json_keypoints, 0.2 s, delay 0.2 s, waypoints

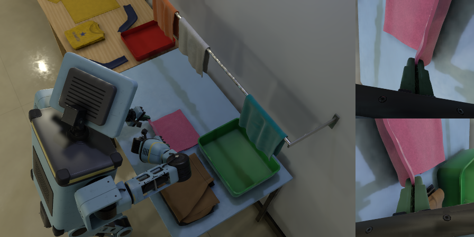R 447 18 82, 71 0 -70, 70 0 71, 3. L 445 232 79, 70 -1 -71, -71 1 -70, 3. Base. Camera 45 -789 1730, 28 47 -84, 86 -51 -1
{"right": {"points": [362.0, 18.4, 166.2, 439.2, 18.4, 73.6, 455.3, 18.4, 89.8]}, "left": {"points": [361.0, 232.9, 164.1, 437.3, 231.7, 70.8, 453.5, 231.5, 86.7]}, "base": [0.0, 0.0, 0.000]}

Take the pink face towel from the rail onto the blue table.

{"right": {"points": [336.9, 18.6, 128.5, 418.8, 18.2, 40.2, 432.3, 18.3, 55.0]}, "left": {"points": [336.6, 232.9, 127.0, 417.1, 232.0, 37.3, 430.8, 231.8, 51.9]}, "base": [-0.2, -0.2, 0.000]}
